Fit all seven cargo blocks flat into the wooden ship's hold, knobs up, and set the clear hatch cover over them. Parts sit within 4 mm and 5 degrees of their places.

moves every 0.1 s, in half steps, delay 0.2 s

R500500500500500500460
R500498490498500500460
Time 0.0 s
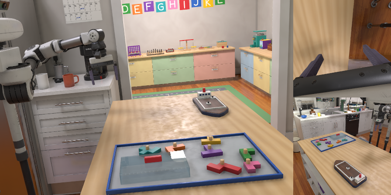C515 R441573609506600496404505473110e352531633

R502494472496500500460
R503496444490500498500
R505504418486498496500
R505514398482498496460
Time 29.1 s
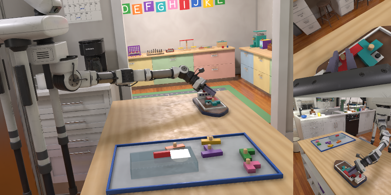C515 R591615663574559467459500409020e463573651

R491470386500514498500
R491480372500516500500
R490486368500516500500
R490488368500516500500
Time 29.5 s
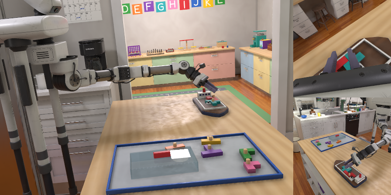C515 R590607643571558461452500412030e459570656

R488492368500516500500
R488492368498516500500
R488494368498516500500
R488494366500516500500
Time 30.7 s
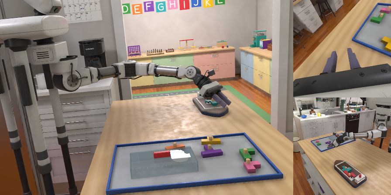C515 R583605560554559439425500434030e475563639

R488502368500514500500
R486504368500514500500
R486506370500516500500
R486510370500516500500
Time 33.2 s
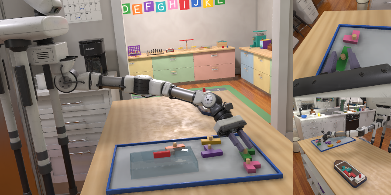C515 R578622487534558427410500457030e489576587

R500502500
hold
R500500500500500500470
R500500500
hold
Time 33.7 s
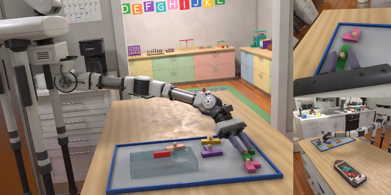C515 R579623487535558427410500457030e489576587

hold
hold
hold
R500496500
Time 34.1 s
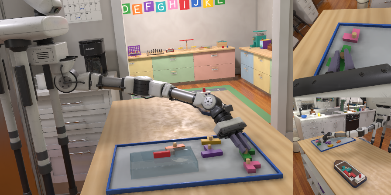C515 R579623487535558427410500457013e489576587

R500484500
R500468500
R500452500
R500450500
R500468500
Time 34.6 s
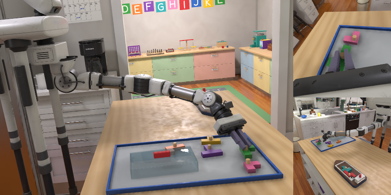C515 R579619487535558427410500457013e490574587

R500490500
hold
hold
R499490518502492500500
R501482540504486501500
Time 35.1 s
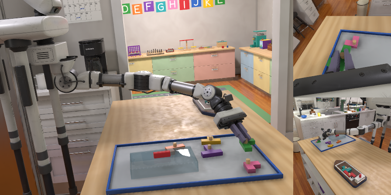C515 R579613487535558427410500457013e490571588

R505478570507476503500
R505482593509468504500
R505486617507460507500
R505488629505454507500
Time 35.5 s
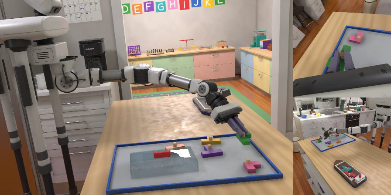C515 R579610498543561434416500446013e490564596

R505490635505452507500
R503492636505452505500e468410549
R503496638503452506500e471458562
R505496637501452504500e472484568
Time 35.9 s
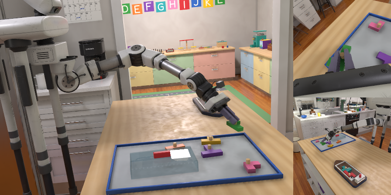C515 R580608529560567456441501419013e484538613

R505496637498450502500
R503494636498452500500
R501498636500452500500e471490550
R503500638500452500500e473490542
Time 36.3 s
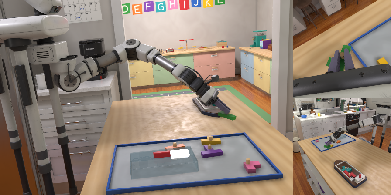C515 R580607554570568476468500405013e479535624

R503500638500452498500e475494539
R501500638499452496500e476498537
R499502638501452494500e478504535
R499504638503452493500e481504528
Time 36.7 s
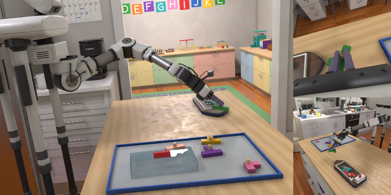C515 R580607586575566504506499400013e472534636

R499506636503452493500e486508523
R497508629502454491500e489512520
R496518609504462491500e495518515
R499526582504472491500e500524510
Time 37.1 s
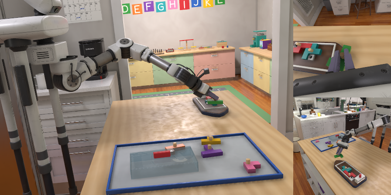C515 R580608615572562531539499408013e469535642

R500530545503484495500
R501528516
R498520500
R500512498
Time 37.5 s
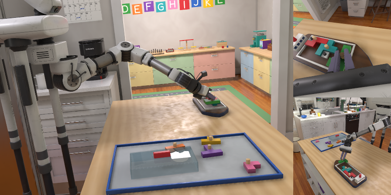C515 R580614626569559541551500414013e469540643

R500506498
hold
hold
hold
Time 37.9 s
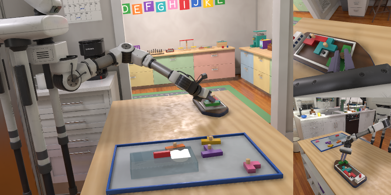C515 R579615626570559541551500414013e469541643

R500500500
R500504502
R501506504
R500508502
R500506500
R500508500
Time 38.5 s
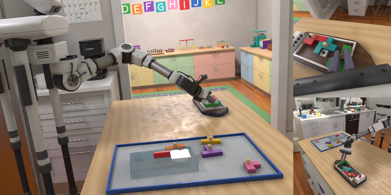C515 R580616626569559541551500414013e469542643

R500508500
R500508500
R500508498
R498508498
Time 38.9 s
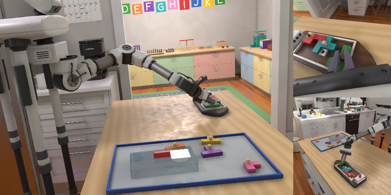C515 R579618626570559541551500414013e470543643

R498508498
hold
hold
hold
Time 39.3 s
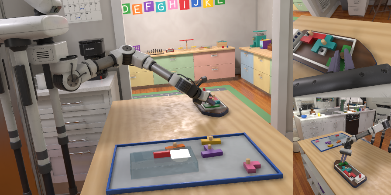C515 R579620626570559541551500414013e470544643

R500500498500500498510
R500500498500500498507
hold
R500500500
R500490502
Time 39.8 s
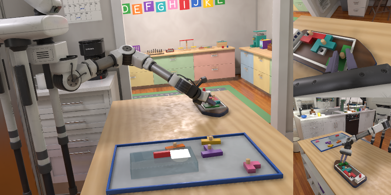C515 R579620626570558541551499414023e470544643

R500474502
R495462483500502500500e495468495
R487460450500508500500
R479466420500512502510
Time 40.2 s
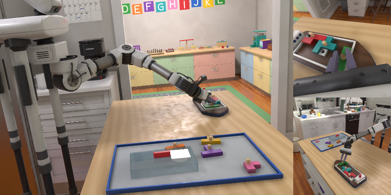C515 R579615625570558541551499414020e469541643

R476476401500514502500
R474486393500516500500e514482475
R472490389500516500500e515486473
R470492390500516500500e519490468
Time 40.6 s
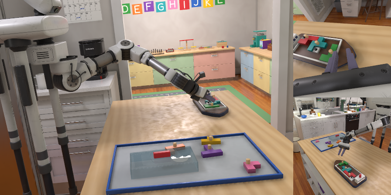C515 R574610605574559534542500409030e470536639

R472494389500516500500e520494466
R473494389500516500500e522496463
R472496389500516500500e523498459
R470498390500516500500e524500455
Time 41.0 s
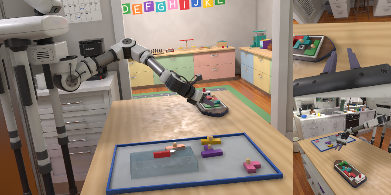C515 R568608582577558525531500405030e475534632

R472498389500516500500e524502455
R472500389500516500500e525504451
R472500389500516500500e525506447
R470502390500516500500e524508443
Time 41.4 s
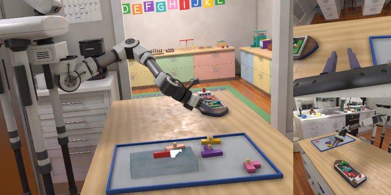C515 R563608562579558517521500402030e478534625

R470506390500516500500e524512441
R471510396500516500500e522514441
R474512405500514500500e520516441
R480514424500510500500e516516452
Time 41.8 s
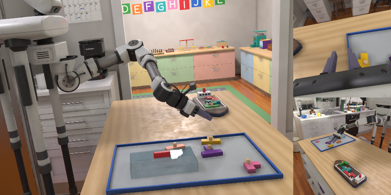C515 R557608539581558508510500400030e484536613

R487516450500508500500e510514468
R493518473
R498514490
R500508498
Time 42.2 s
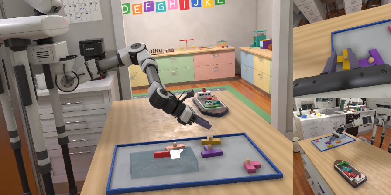C515 R553612524581558502503500400030e487540603

hold
hold
R511518502
R521536502
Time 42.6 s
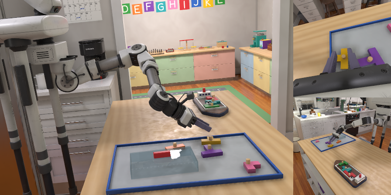C515 R553613524581558502503500400030e487541602

R517546503
R506540501
R500530500
R500518500
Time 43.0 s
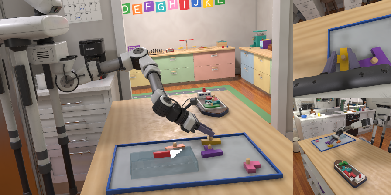C515 R556621524581558502502500400030e489547601

R500510502
hold
hold
R500498500500500502470
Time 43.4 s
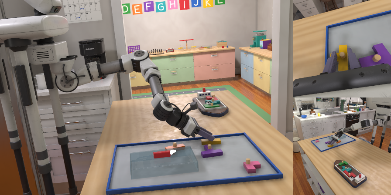C515 R556624525581558502502500400030e489548601

hold
hold
hold
hold
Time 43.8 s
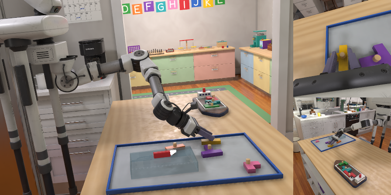C515 R556623525581559502502500400026e489548601

hold
R500498500
R500488500
R500472500
R500454500e493464505
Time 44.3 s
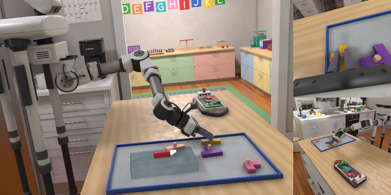C515 R556623525581559502502500400013e489548601

R500448500
R500462498
hold
R500500500
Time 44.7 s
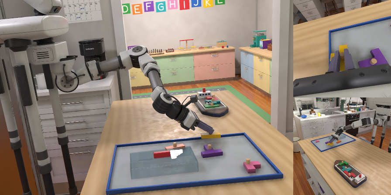C515 R556614525581559502503500400013e487541602

hold
R500498502
R503490518
R507482539
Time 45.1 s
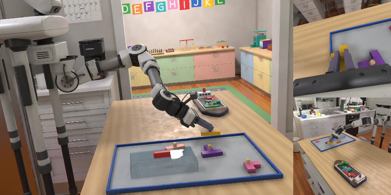C515 R556613525581559502503500400013e487541602

R513476569500498500500
R517478590e474472570
R520482606500496500500e467470577
R519484614500496500500e463474578
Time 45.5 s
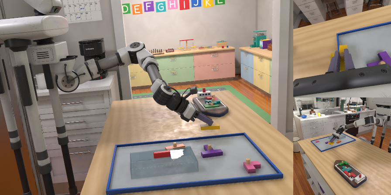C515 R558609538581559503503500400013e484537613

R519486616500496500500e459476577
R521486616500496500500e457486577
R521490616500496500500e456512583
R521490616500496500500
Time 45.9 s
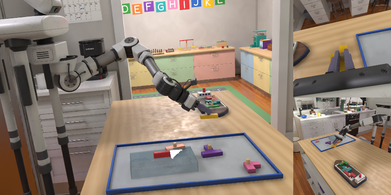C515 R562606562581559505506500400013e476532629

R521492616500494498500
R519492616
R519494616500496500500e454490549
R519494616500496500500e454502549
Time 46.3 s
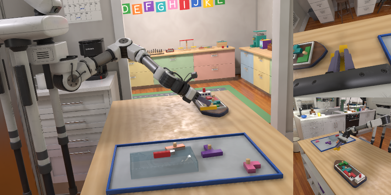C515 R566604586581558508509500400013e466534645

R519496616502496500500e454520551
R519500616500496500500e456520547
R521498616500496500500e463506533
R521498616500496500500e470498524
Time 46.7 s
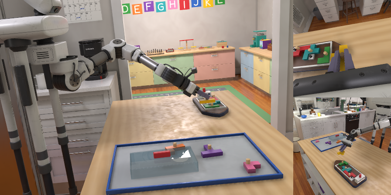C515 R570604610580559510512500401013e456536655

R519502616500496500500e473498519
R519506616500496500500e477500517
R519508614500496500500e484504513
R518512611500496500500e490508510
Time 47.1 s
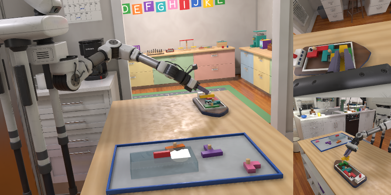C515 R574604632580559512515500401013e451536658

R516522601502496500500e497514507
R515530583e503520504
R509532549500498500500e505524503
R504530520e505524503
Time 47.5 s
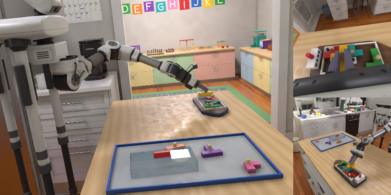C515 R578609655580559514517500401013e449539661

R501522504e503518504
R500514500e500510502
hold
hold
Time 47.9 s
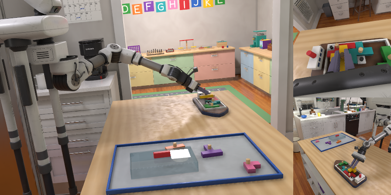C515 R578613658580559514518500402013e450542661

hold
hold
R500502498
R498506498
R498506498
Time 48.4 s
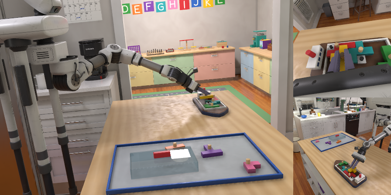C515 R578614658580559514518500402013e450542661

R500506500
R500508500
R500510500
R500510500
